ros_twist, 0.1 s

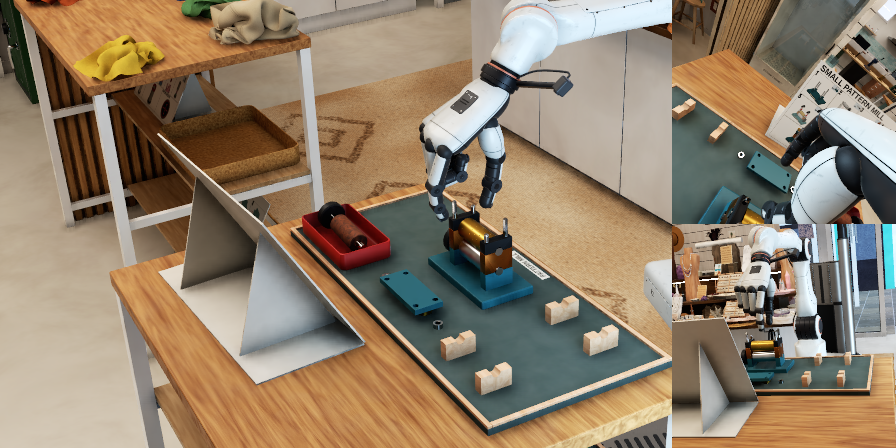R 604 160 184, 0 -2 -100, 96 29 0, 36, tips 22 26 177, 21 106 178, 9 62 98, -14 57 86, -31 57 77. Camera 970 1722 994, -9 -88 -46, -99 14 -8

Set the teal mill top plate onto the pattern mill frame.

twist: {linear: {x: 0.211, y: -0.012, z: -0.037}, angular: {x: 0.00, y: 0.00, z: 0.00}}
gripper: {position: 0.036}
thumb: {thumb_x: 0.000, thumb_y: 0.000, thumb_z: 0.000}
index: {index_x: 0.000, index_y: 0.000, index_z: 0.000}
middle: {middle_x: 0.004, middle_y: -0.002, middle_z: 0.012}
ring: {ring_x: 0.001, ring_y: -0.006, ring_z: 0.009}
little: {little_x: -0.005, little_y: 0.008, little_z: 0.019}
